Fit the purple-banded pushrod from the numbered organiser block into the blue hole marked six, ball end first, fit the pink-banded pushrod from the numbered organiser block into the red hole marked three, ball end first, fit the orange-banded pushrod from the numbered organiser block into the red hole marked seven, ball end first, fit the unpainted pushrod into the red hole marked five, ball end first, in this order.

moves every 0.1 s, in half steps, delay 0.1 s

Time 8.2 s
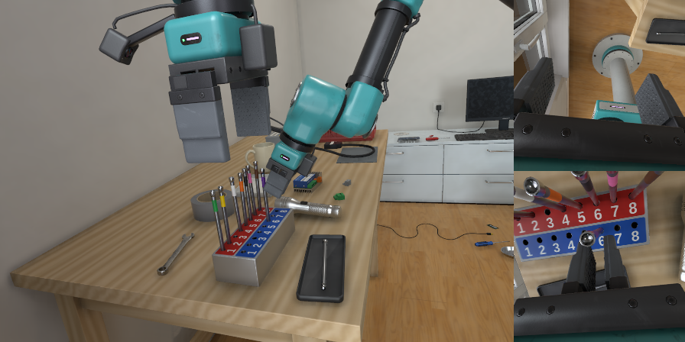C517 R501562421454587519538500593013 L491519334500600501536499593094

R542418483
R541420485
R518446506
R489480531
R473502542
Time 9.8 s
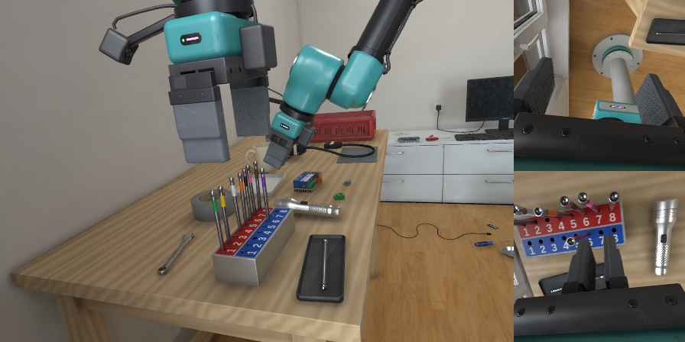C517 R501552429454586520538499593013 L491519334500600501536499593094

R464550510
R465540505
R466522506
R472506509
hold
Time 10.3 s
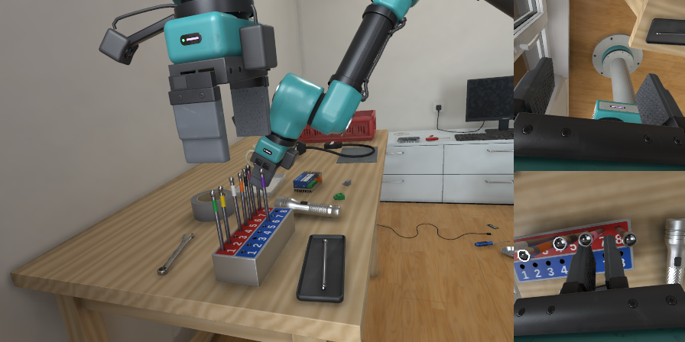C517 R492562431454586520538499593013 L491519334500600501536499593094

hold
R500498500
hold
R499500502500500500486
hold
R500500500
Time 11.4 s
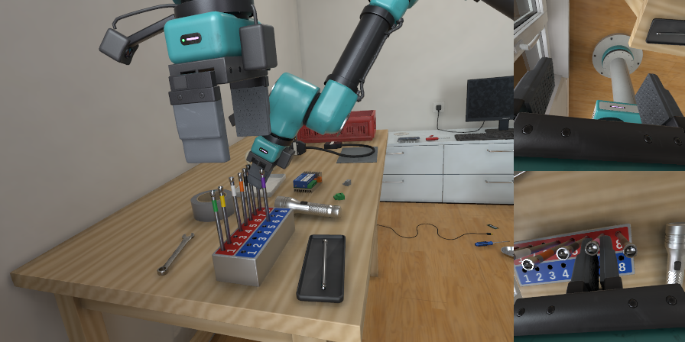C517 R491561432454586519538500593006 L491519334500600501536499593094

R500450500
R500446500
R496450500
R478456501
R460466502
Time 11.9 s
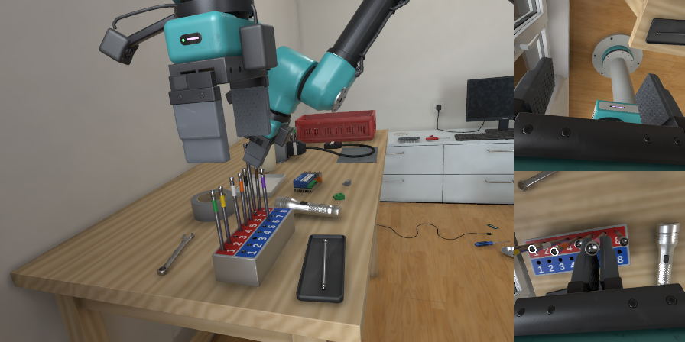C517 R491549432454586519538499593006 L491519334500600501536499593094

R452482475
R453498445
R458506425
R465508420
R487510423
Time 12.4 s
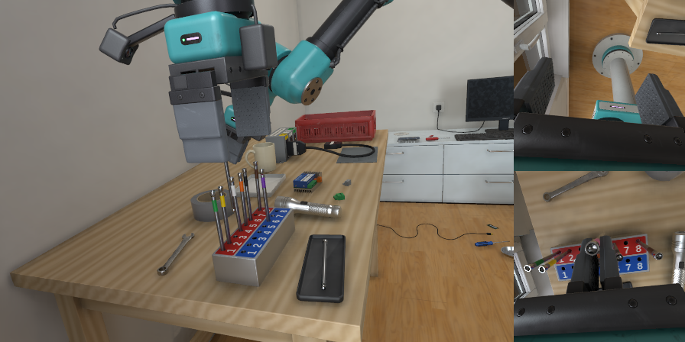C517 R479545422454587520538499592006 L491519334500600501536499593094

R509516436
R521516456
R522512478
R515504495
R505502499
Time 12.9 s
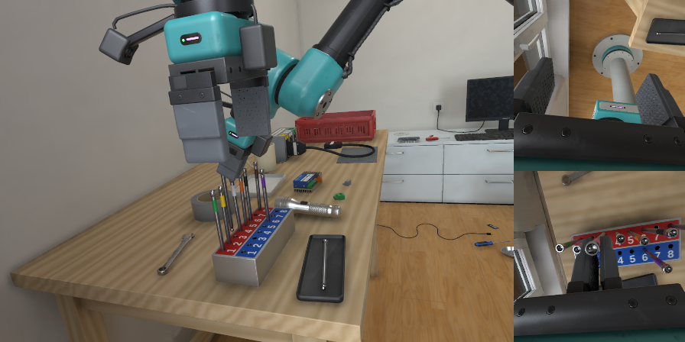C517 R480548408454586520538499593006 L491519334500600501536499593094

hold
hold
R500508500
R500516500501500503500
R502522501
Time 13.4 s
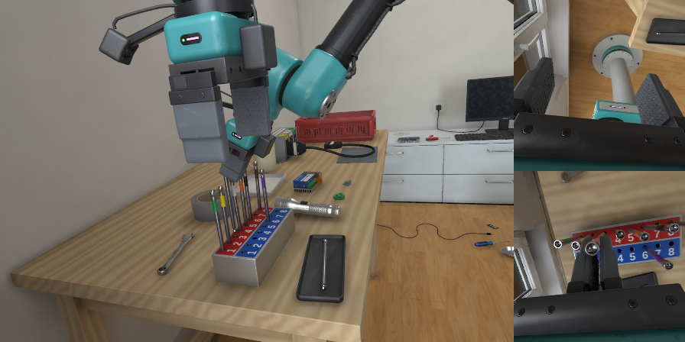C517 R481549408454586520538499593006 L491519334500600501536499593094

R502526501
R500538500
R500548500
R500542500
R500530500
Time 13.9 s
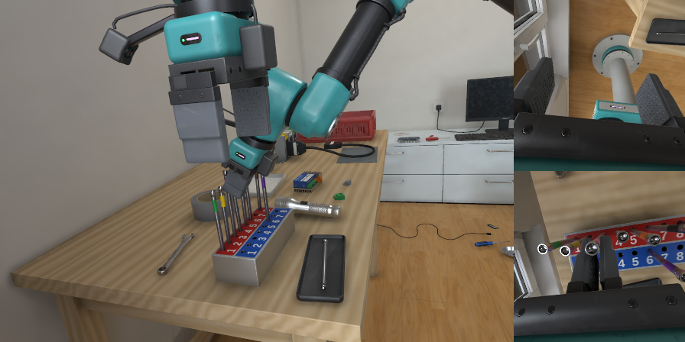C517 R481558408453586520538499593006 L491519334500600501536499593094

R500516500
hold
hold
R500502500500500500510
R500502500500500500508
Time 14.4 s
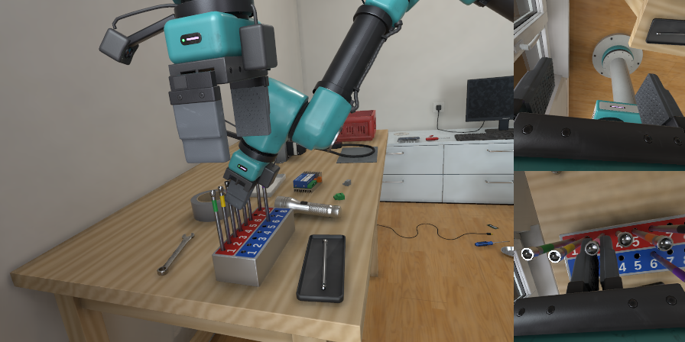C517 R481562408453586520538500593006 L491519334500600501536499593094

hold
hold
R500498500
R506486497
R516472493
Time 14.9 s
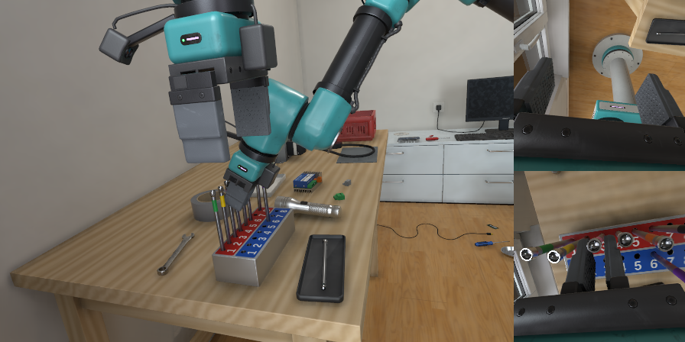C517 R481562408453586520538500593014 L491519334500600501536499593094

R524456491
R527448490
R532440488
R535440488
R534458506
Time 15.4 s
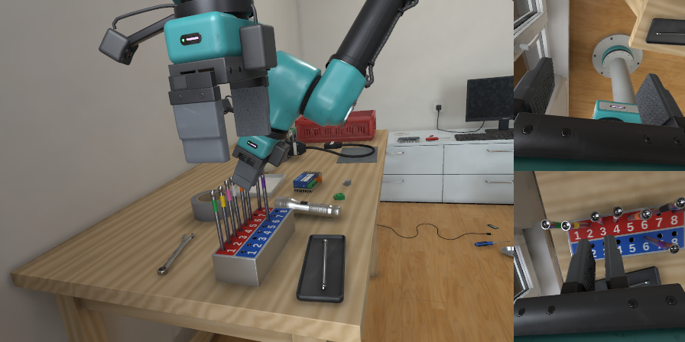C517 R488551405452586520538500593014 L491519334500600501536499593094

R531484527
R530504536
R530512536499500497500
R522512529
R515512518
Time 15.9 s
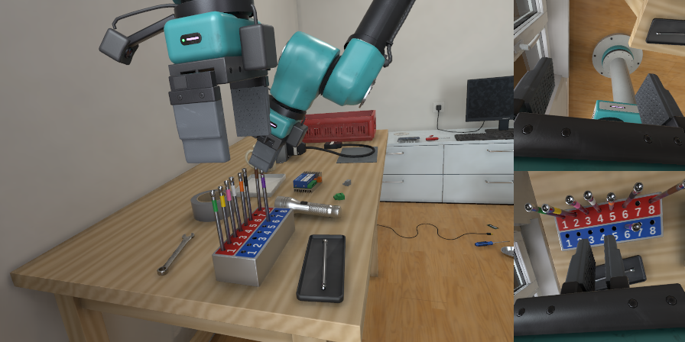C517 R496546411453586520538499593014 L491519334500600501536499593094

hold
hold
hold
R494514503
R486530508
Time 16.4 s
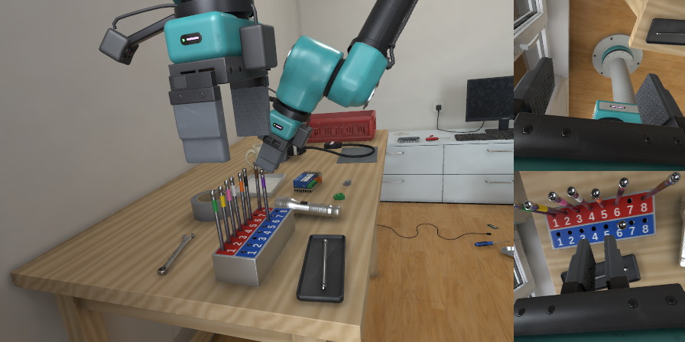C517 R498548413453586520538499593014 L491519334500600501536499593094

R475548511
R469554514
R467552518
R468540519
R471522518
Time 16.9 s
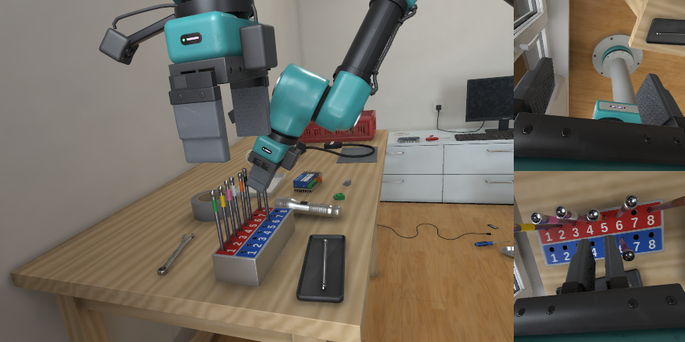C517 R492559416454586520538499593014 L491519334500600501536499593094

R475508516
R485500510
hold
hold
hold
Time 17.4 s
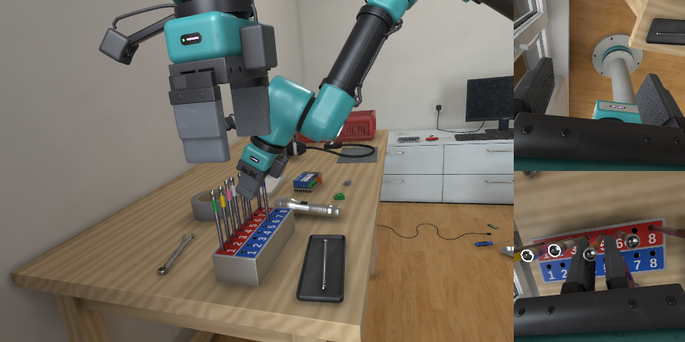C517 R486562420453586520538499593014 L491519334500600501536499593094

R500500500500500500486
hold
hold
hold
R500494500
R500482500
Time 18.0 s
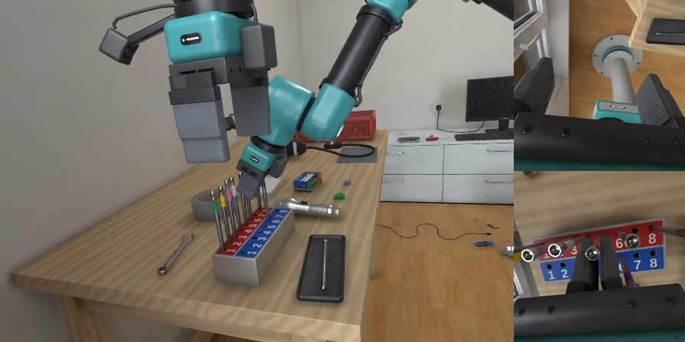C517 R486562420453586520538499593007 L491519334500600501536499593094

R501466498
R501454498
R501446498
R500446500
R490452506
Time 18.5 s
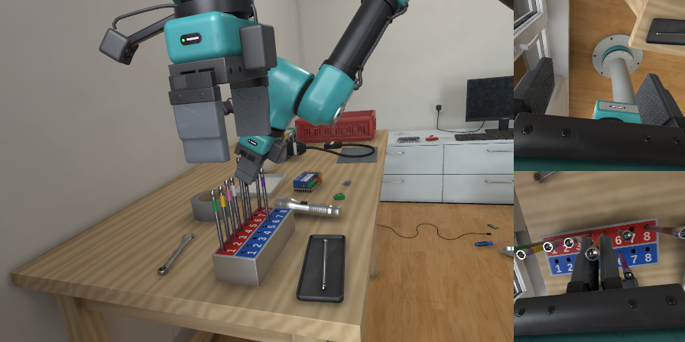C517 R487553420453586520538500593007 L491519334500600501536499593094

R474460513
R473476531
R490494554
R513506561
R538516543
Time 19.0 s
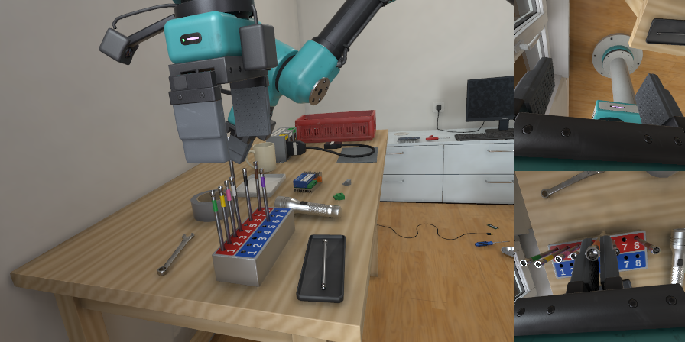C517 R483545427454586520538499593007 L491519334500600501536499593094

R545518521
R535512504
R521508496
R509504496
hold
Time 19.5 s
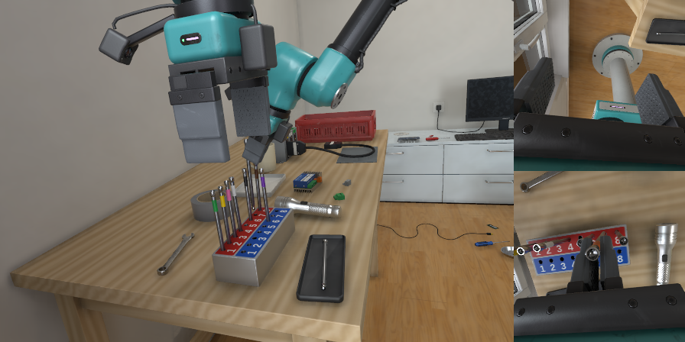C517 R491548432453586520538499593007 L491519334500600501536499593094

hold
hold
R499508502
R496516502499500497500
R496522502
R497524501499500497500
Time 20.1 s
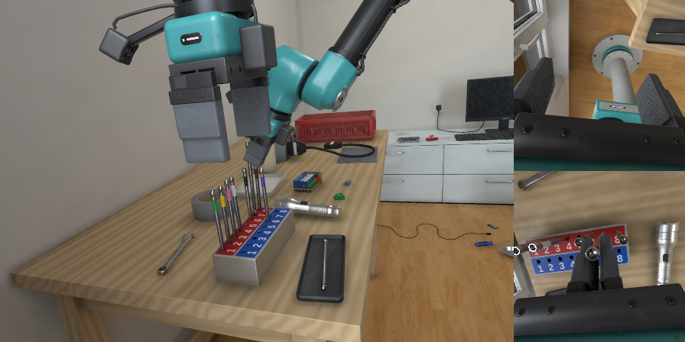C517 R491550432454587519538499593007 L491519334500600501536499593094

R499538502
R499546502
R500544500
R500532500
R500518500
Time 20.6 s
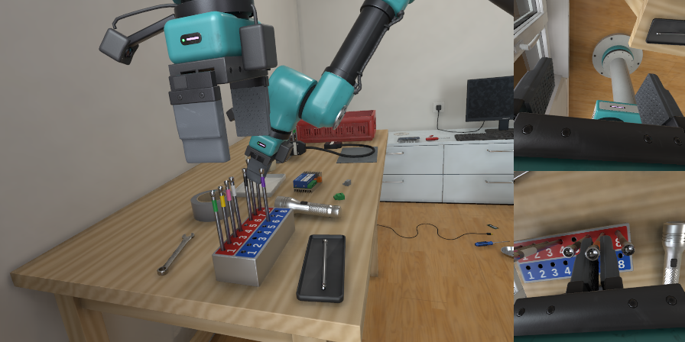C517 R491560432455587519538499593007 L491519334500600501536499593094

hold
hold
R500500500500500500510
R500500500500500500507
hold
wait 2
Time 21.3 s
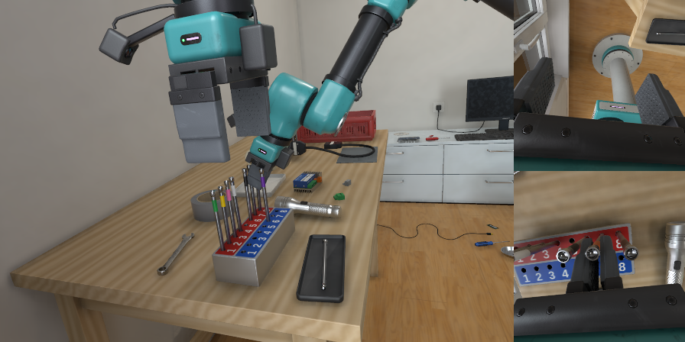C517 R491562432455587519538499593009 L491519334500600501536499593094

hold
R502498501
R508486498
R515472495
R522456490
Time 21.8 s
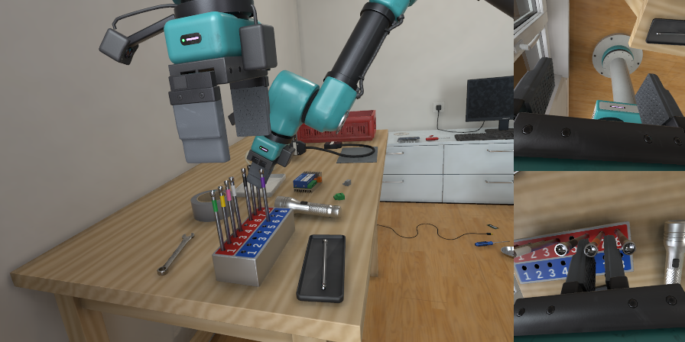C517 R492560432455587519538499593014 L491519334500600501536499593094

R528448488
R531440486
R534440485498502499500
R532456481491510495500
R528476479484518488500
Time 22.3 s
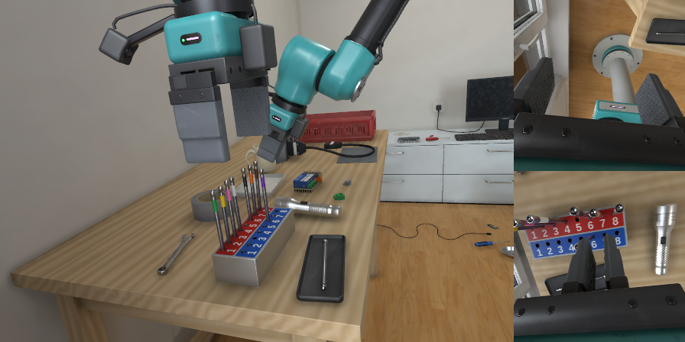C517 R500546428456588518539500592014 L491519334500600501536499593094

R526486476478522485500
R528486472475524483500
R529486470473526482500
R529486470473526482500
R528486472475526483500
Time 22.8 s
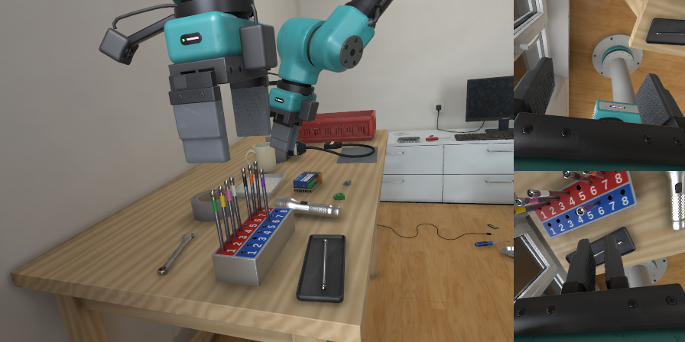C517 R508541421471596506559513580014 L491519334500600501536499593094

R528486472475526483500
R527490474475526483500
R524494475475526483500
R523500476475524483500
R523504476475526483500
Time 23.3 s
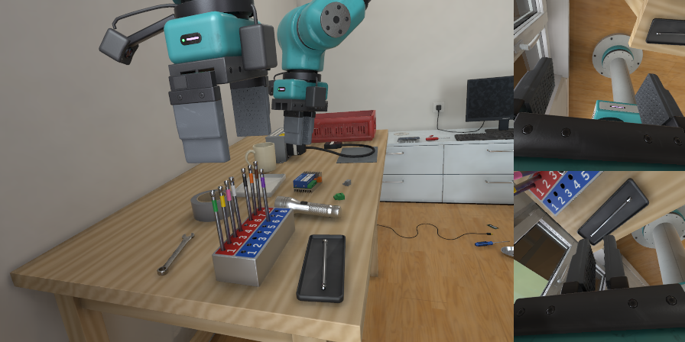C517 R515539414485598489578519559014 L491519334500600501536499593094

R521510480475526483500
R518514480472526484500
R514522483472524484500
R513532485475524483500
R510544487475524483500
